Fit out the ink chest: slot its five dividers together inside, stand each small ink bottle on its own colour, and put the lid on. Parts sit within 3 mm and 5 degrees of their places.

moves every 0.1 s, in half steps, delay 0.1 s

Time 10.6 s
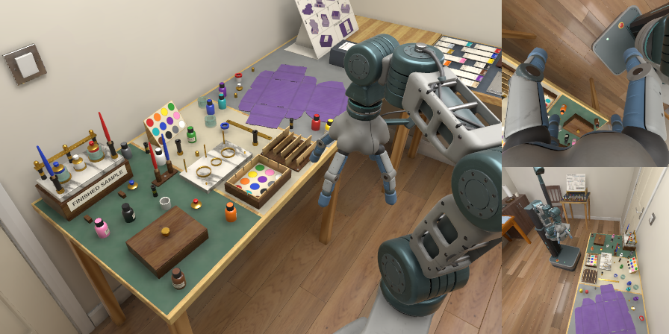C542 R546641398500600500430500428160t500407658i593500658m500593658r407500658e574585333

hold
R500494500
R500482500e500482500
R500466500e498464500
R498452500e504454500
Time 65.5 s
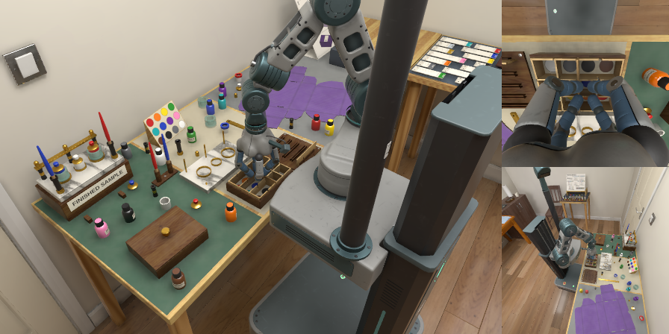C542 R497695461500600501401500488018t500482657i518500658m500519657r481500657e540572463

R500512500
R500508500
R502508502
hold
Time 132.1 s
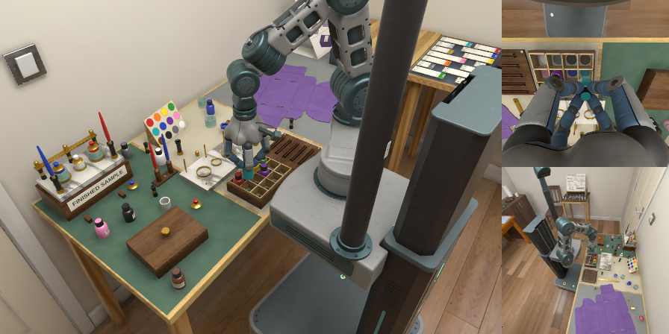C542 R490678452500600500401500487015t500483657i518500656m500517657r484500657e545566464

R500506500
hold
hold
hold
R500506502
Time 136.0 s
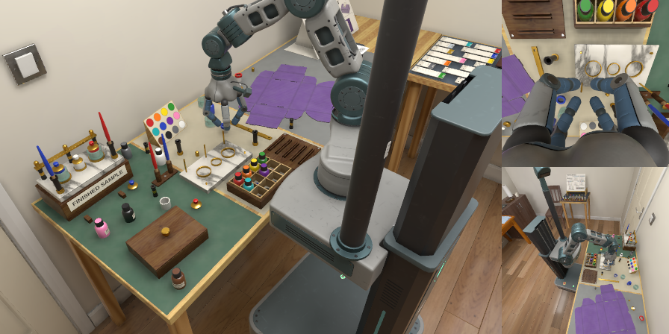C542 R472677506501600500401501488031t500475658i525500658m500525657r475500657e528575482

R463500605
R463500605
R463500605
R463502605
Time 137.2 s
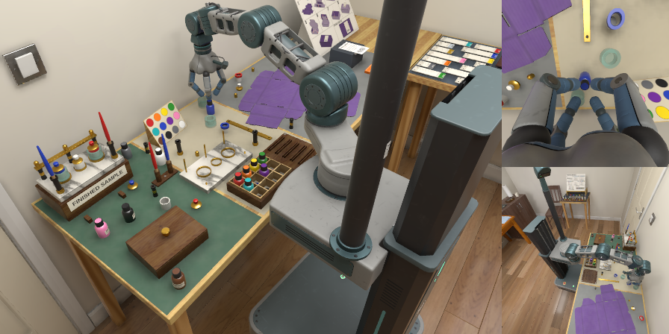C542 R452687564500600499401500488031t500475658i525500658m500525657r475500657e501607513

R498512500
R500506500
hold
R500500500
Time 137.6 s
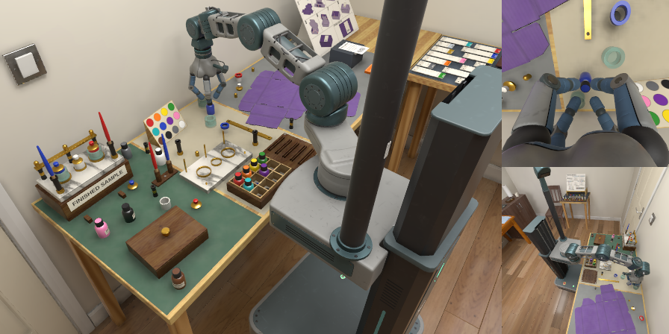C542 R452690564500600500401500488031t500475658i525500658m500525657r475500657e501608513

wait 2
R500506500
R502514498
R502522498
R500524500t500506500i494500500m500496500r504500500
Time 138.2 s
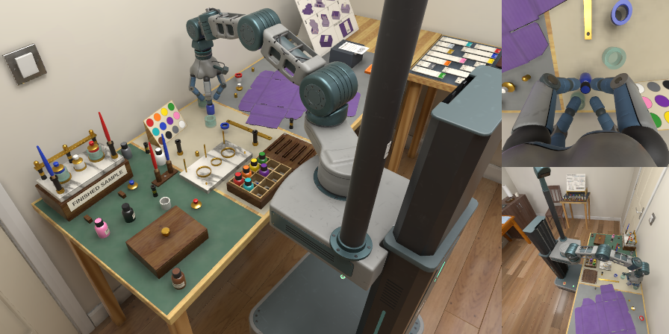C542 R452691564500600500401500488031t500475658i525500658m500525657r475500657e501609513

R500522500
R500518500t500506499i494500499m500496500r504500500
R500510500t500506499i494500499m500496500r504500500
Rt500505500i495500500m500496500r504500500
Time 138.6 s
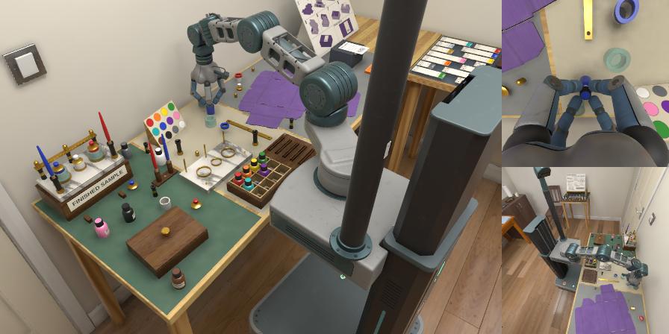C542 R452696564500600500401500488022t500481658i520500658m500522657r479500657e500611514

Rt500499500i501500500m500496500r504500500
Rt500501499i498500499m500498499r501500499
Rt500507496i490500494m500491495r509500495
Rt500512494i483500491m500484492r515500492
R500498500t500511495
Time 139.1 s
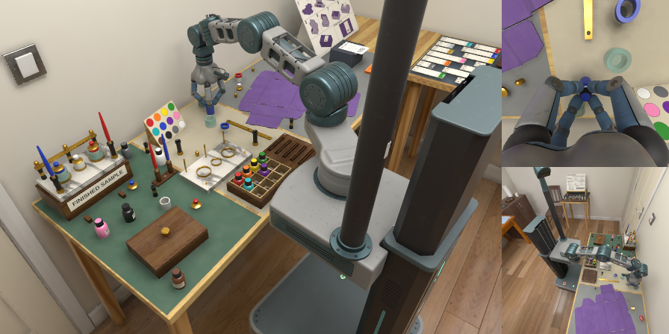C542 R452696564500600500401500488017t500483657i518500657m500519657r481500657e500611514

R500484500i485500493
R500464500
R502440496m500485492
R505422488i484500492m500484491r515500492
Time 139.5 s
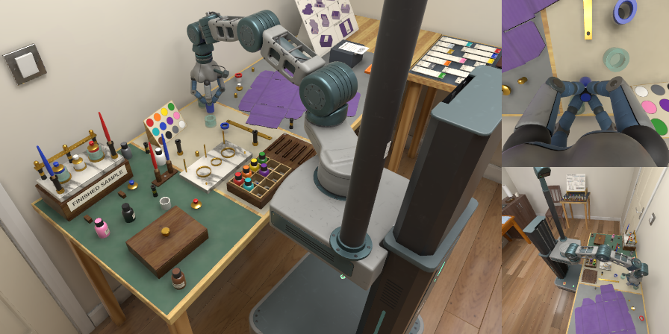C542 R452693564500600500401500488015t500484657i517500657m500519657r482500657e501609514

R513414467t500512494i482500490m500481490r517500491e529444477
R524414446t500513493i480500489m500480489r520500489e542432466
R532426427t500514493i479500488m500479488e551426455
R537444413r520500489
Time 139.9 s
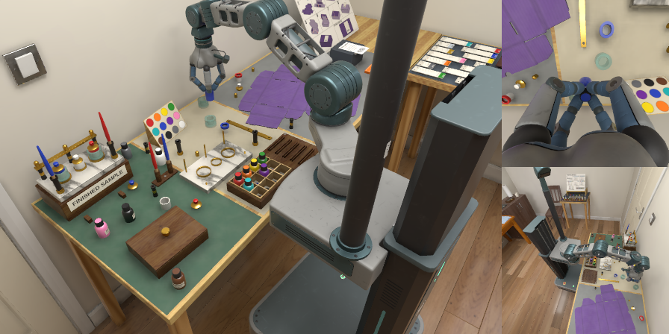C542 R455676558500600501401500488015t500484657i516500657m500518657r482500657e507597508

R540460404
R542472400
R543482398
R543488396
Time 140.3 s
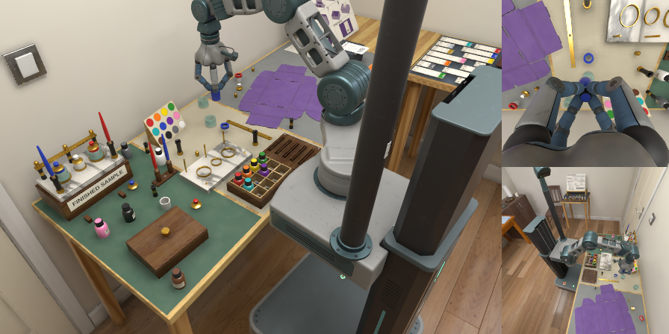C542 R463666538499600501401500488015t500485657i516500657m500518657r482500656e519582496

R543494396
R543498396
R543502396
R543502396
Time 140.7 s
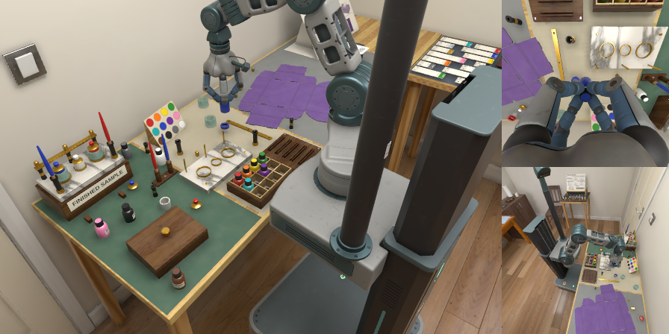C542 R472665516499600501401500488015t500485657i516500657m500518657r482500656e532572484

R545502396
R543504396
R543504398
R543504398
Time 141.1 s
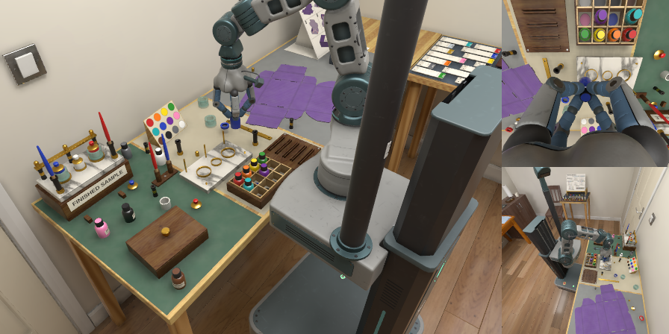C542 R482665494499600501401499488015t500485657i516500657m500518657r482500656e543567474

R543510398
R542516400
R537528409e520500482
R532538423
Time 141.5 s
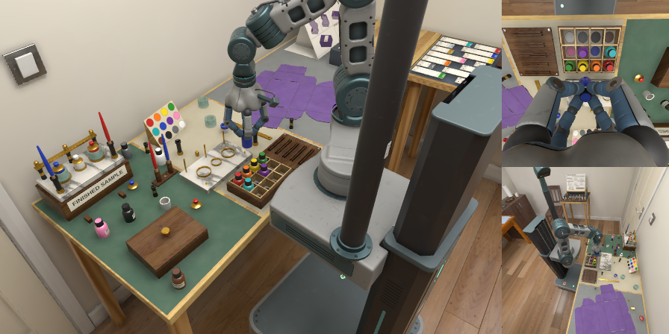C542 R491667472499600501401499488015t500485657i516500657m500518657r482500656e553565469

R523542448
R509540473
R503530488
R502518496
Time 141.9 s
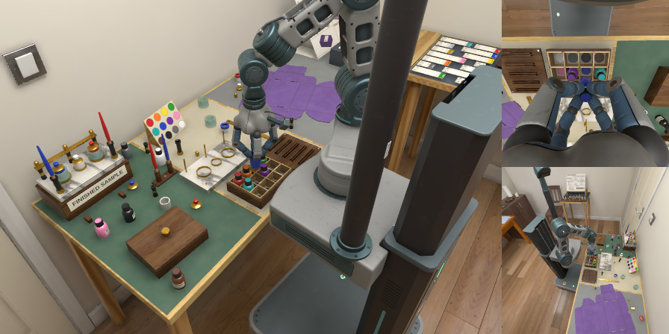C542 R496676460500600501401500488015t500485657i516500657m500518657r482500656e552565466

R500510500t500511494i482500490m501481490r517500491
R498506502t500509495i485500492m501485492r514500493
hold
Rt500509496m501485492
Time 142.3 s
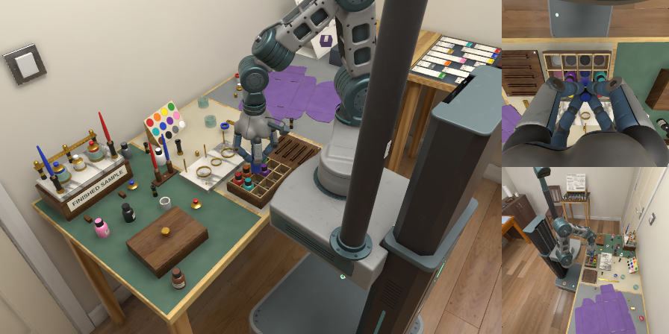C542 R496679460500600500401500488015t500484657i516500657m500519657r482500657e550566466

Rm501485492
hold
R500500500
R502506500
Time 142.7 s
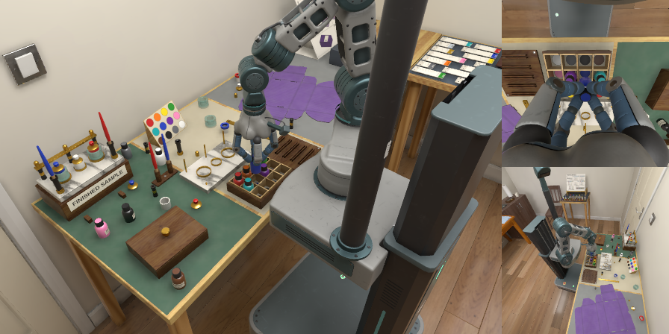C542 R496679460500600500401500488015t500484657i516500657m500519657r482500657e550566466

R502514500
R502524500
R500532500
R500538500
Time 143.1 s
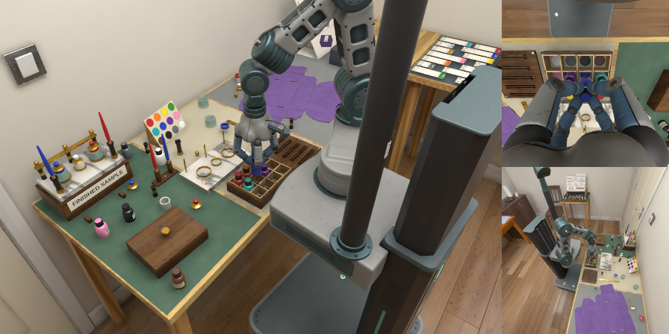C542 R496682460500600500401500488015t500484657i516500657m500519657r482500657e548566466

R500538500t500511495i483499491m501482491r516499492
R500536500t500512493i481499489m501480489r518499490
R500532500500500500500t500514493i479499488m501478488r520499489
R500526500i479499488m501478488r520499489
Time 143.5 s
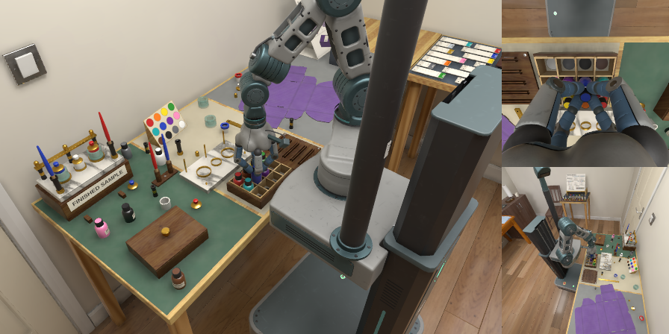C542 R496690460500600500401500488015t500484657i516500657m500519657r482500657e540568465

R500520498t500513493i479499488m501478488r520499489
R502512498t500511494i482499490m501481490r517499491
R500508500t500507497i489499495m501488494r510499495
Rt500502499i496500498m500496498r504500498
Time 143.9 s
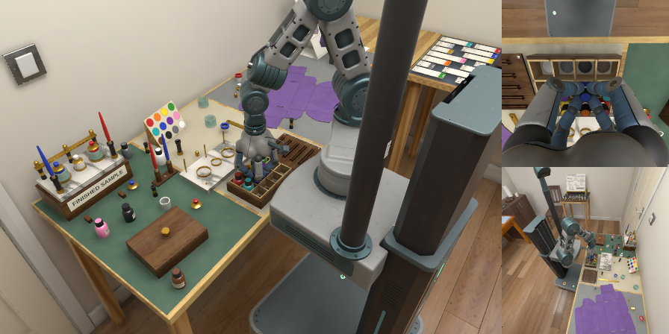C542 R496695460500600500401500488015t500485657i516500657m500519657r482500657e536570465

R500502500t500499500i501500500m500501500r499500500
Rt500497500i503500500m500503500r497500500
R500502500t500496500i504500500m500504500r496500500
hold
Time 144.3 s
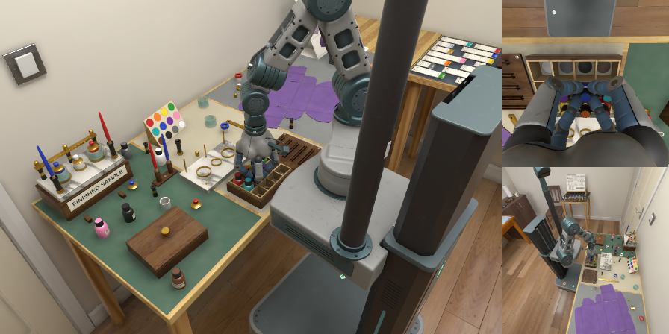C542 R496695460500600500401500488020t500482657i519500657m500521657r480500657e536570465

Rt500497500i503500500m500501500r499500500
R500498500t500497500r499500500
R500484500i502500500
R500468500
R494450497
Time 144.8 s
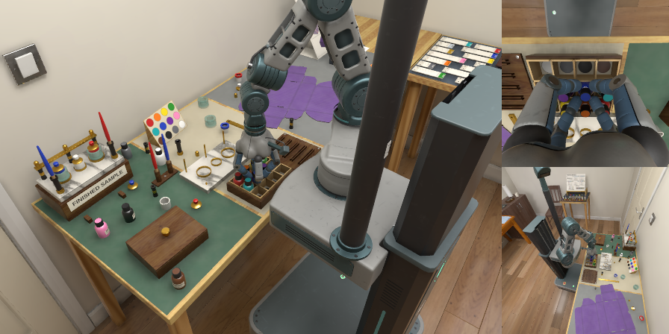C542 R496694460500600500401500488027t500477657i522500657m500523657r477500657e537569465

R484440494m500501500
R459442484
R432452475t500498500i502500500m500502500r498500500
R411468467
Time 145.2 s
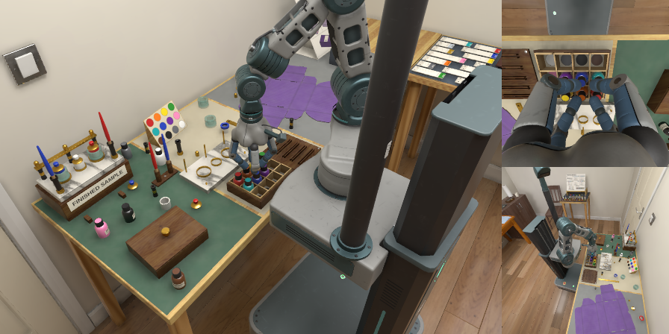C542 R492683458500600500401500488027t500477657i523500657m500523657r477500657e543567466

R401482462e429518487
R400492460e419526482
R400496460
R398500459
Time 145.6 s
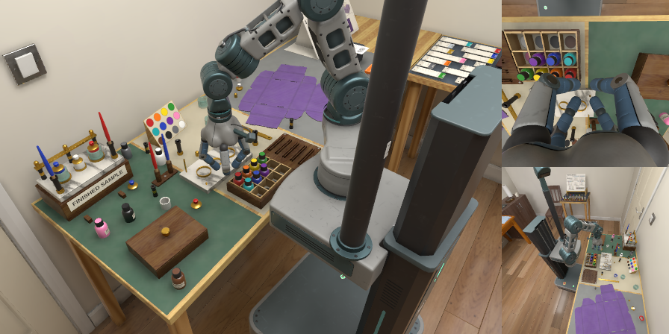C542 R472678450501600500401501488031t500475657i525500657m500525657r475500657e529570463

R398502459
R400500460
R400500460
R398500459
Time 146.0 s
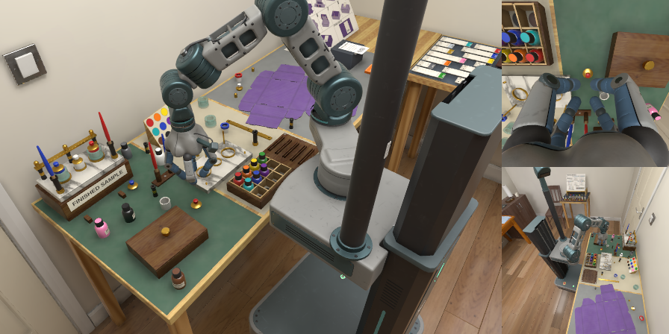C542 R450677442501600500401501488031t500475657i525500657m500525657r475500657e510576459

R398500459
R400500460
R400500460
R400502460e419550466
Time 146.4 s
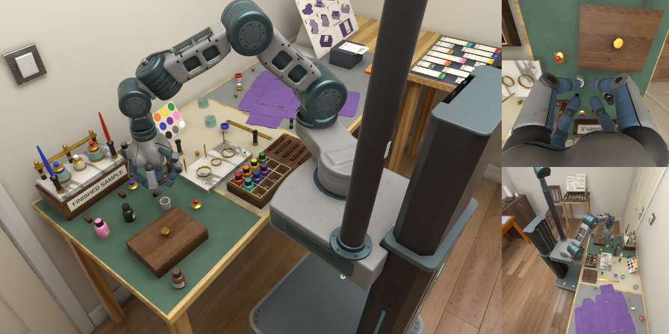C542 R429677433501600500401501488031t500475657i525500657m500525657r475500657e491584452

R397504461
R399508462
R402514460
R413526463
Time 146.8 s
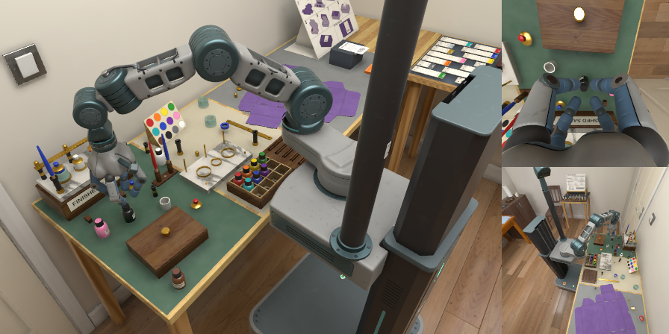C542 R407678425501600500401501488031t500475657i525500657m500525657r475500657e473595444

R429536471
R451540483
R475538491
R490528497
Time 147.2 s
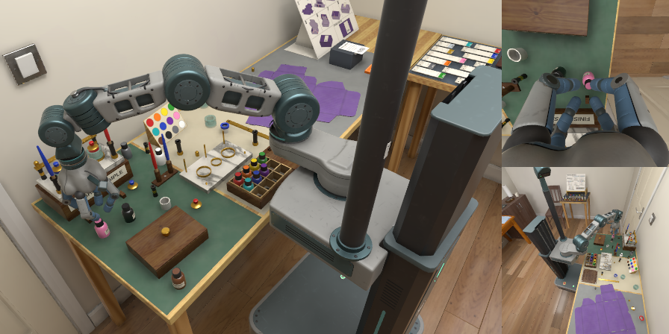C542 R391685418501600500401501488031t500475657i525500657m500525657r475500657e459606436

R498518500
R500510500
R500506500
hold
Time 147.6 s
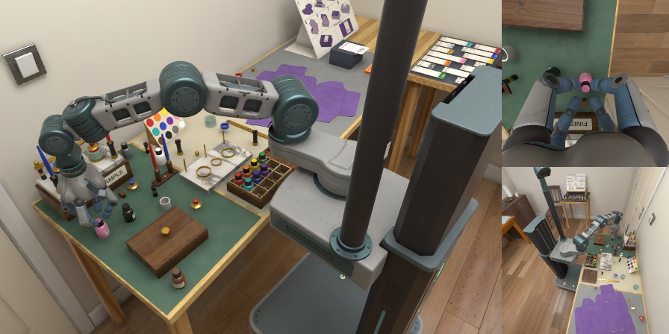C542 R390690418500600500401500488031t500475657i525500657m500525657r475500657e458608436

hold
hold
R502506502
R502512502500498500500
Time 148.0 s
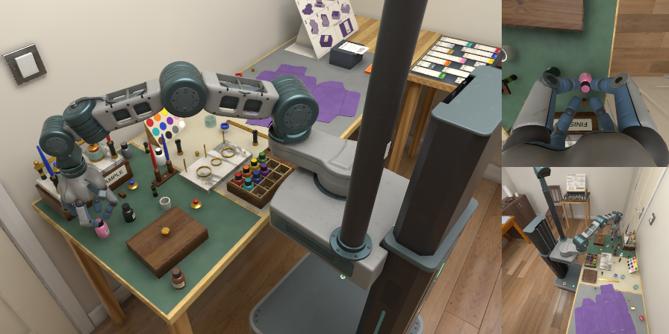C542 R390690418500600500401500488031t500475657i525500657m500525657r475500657e458609436

R500520500
R500524500t500504500i496500500m500496500r504500500
R500522500
R500516500t500504500i496500500m500496500
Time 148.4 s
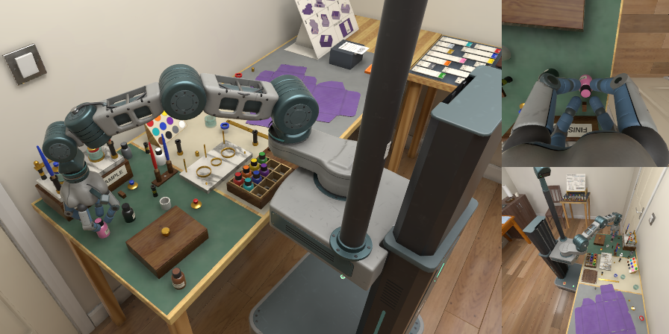C542 R390695418500600500401500487027t500477657i523500657m500523657r477500657e457610435

R500508500t500504500i496500500m500496500r504500500
R500504500t500504500i496500500m500496500r504500500
Rt500504500i496500500m500496500r504500500
Rt500500501i501500500m500501500r504500500
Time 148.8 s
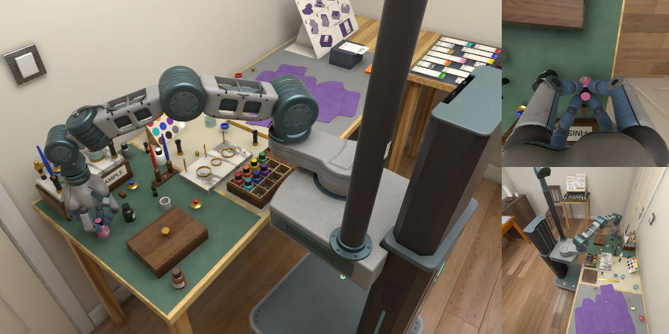C542 R390696418500600500401500487018t500482657i519500658m500519658r481500657e457611435

Rt500502499i496500498m500496498r503500498
Rt500508496i487500494m500487494r511500494
R500498500t500511494i483500492m500483492r514500492
R500484500e502500502
R500466500t500509495
R504444502
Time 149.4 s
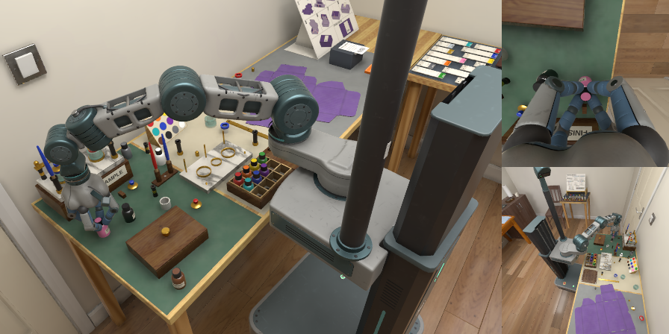C542 R390695418500600500401500487015t500483657i518500657m500518657r483500656e457611436

R512426505i484500492m500484492r514500493
R529416513t500511494i482500490m500482490r517500491
R548414523t500512494i480500489m500480489r519500490
R567426535t500513493i479500488m500479488r520500489
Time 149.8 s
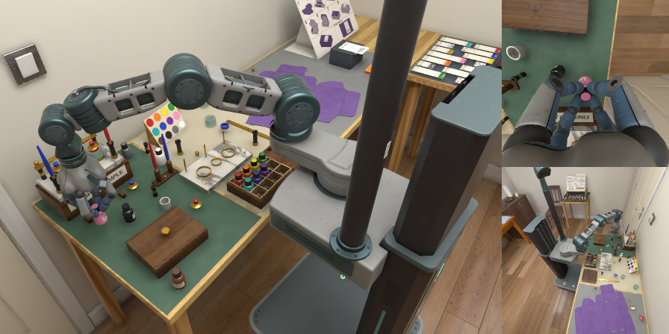C542 R393681419500600500401500487015t500483656i517500657m500517657r483500656e462603438

R580442540e578442546
R590458543
R594468546
R598480546
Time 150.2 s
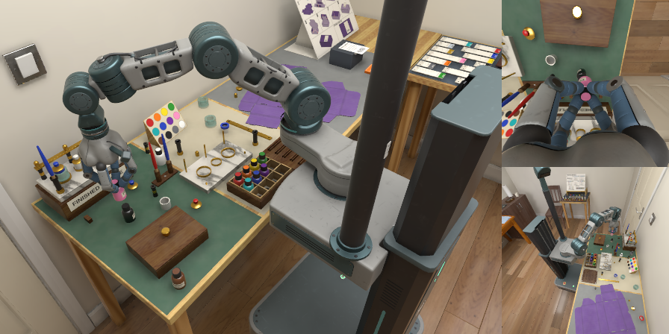C542 R409668427499600500401499487015t500483656i517500657m500517657r483500656e478590447

R598488548
R598492548
R598496548
R600500548
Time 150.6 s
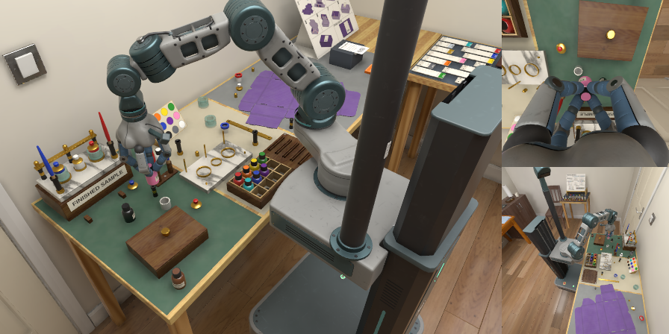C542 R430665437499600500401499487015t500483656i517500657m500517657r483500656e497579455

R600500548
R598500548
R596502546
R596502546
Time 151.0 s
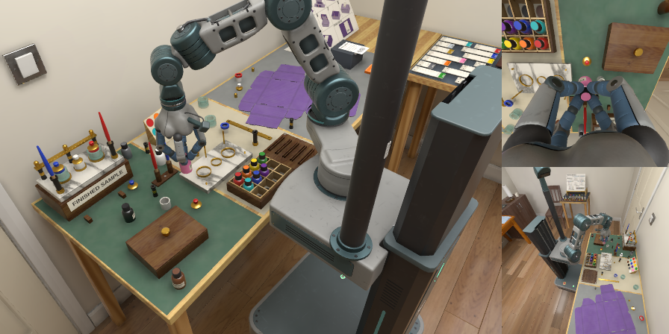C542 R451665448499600500401499487015t500483656i517500657m500517657r483500656e516572462

R598502548
R598502548
R598502548
R598502548
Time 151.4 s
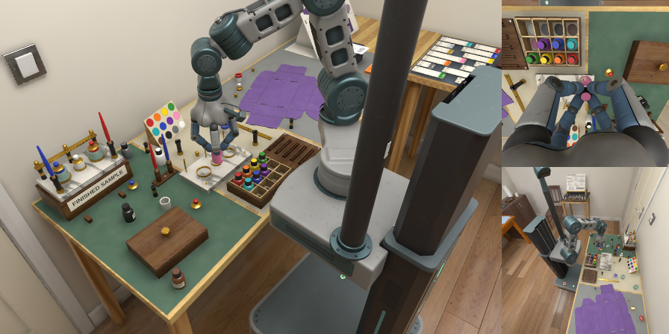C542 R472665458499600500401499487015t500483656i517500657m500517657r483500656e536567467

R598504546
R596510546
R592518546
R582528541
